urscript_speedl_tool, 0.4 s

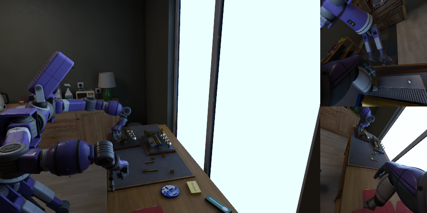R -179 542 739, 0 100 0, 31 0 95, 47, tips 15 4 124, 15 89 126, 7 43 74, -10 40 66. L -337 666 1473, 5 100 0, 63 -3 78, 17, tips 17 -31 124, 24 -63 125, 6 -62 125, -10 -43 56. Base. Camera 748, 0 27 96, 100 0 0

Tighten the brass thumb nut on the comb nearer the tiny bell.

speedl(in_tool([0.000, 0.000, 0.000, 0.00, 0.00, 0.00]), a=5) # right
rq_move(130) # right
set_thumb([0.000, 0.000, 0.000]) # right
set_index([0.000, 0.000, 0.000]) # right
set_middle([0.000, 0.000, 0.000]) # right
set_ring([0.000, 0.000, 0.000]) # right
speedl(in_tool([0.001, 0.000, 0.000, 0.00, -0.01, 0.66]), a=5) # left
rq_move(249) # left
set_thumb([-0.006, -0.002, 0.000]) # left
set_index([0.000, 0.000, 0.000]) # left
set_middle([0.000, 0.000, 0.000]) # left
set_ring([0.000, 0.000, 0.000]) # left
set_base([0.000, -0.001, 0.000])
